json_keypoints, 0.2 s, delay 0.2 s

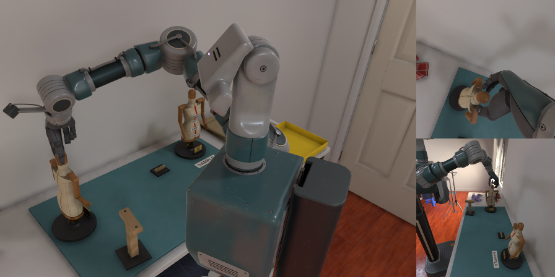R 596 -50 291, -17 12 -98, 79 -58 -20, 41, tips 15 19 124, 24 75 126, 6 75 126, -10 40 66, -21 39 60. Base. Camera -102 528 891, 34 -77 -54, -90 -43 5
{"arm": {"points": [615.7, -64.1, 408.8, 571.8, -32.5, 297.4, 619.7, -68.0, 285.1], "thumb": [15.3, 18.9, 124.5], "index": [23.8, 75.0, 125.7], "middle": [6.3, 74.5, 125.9], "ring": [-10.0, 40.5, 66.1], "little": [-21.3, 38.9, 59.6]}, "base": [0.0, 0.0, 0.000]}

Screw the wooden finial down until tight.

{"arm": {"points": [617.5, -43.9, 408.2, 565.6, -59.8, 297.0, 622.9, -43.2, 284.5], "thumb": [15.4, 18.7, 124.5], "index": [23.8, 74.8, 125.7], "ring": [-10.0, 40.5, 66.2], "little": [-21.1, 39.1, 59.9]}, "base": [-0.2, 0.1, 0.000]}
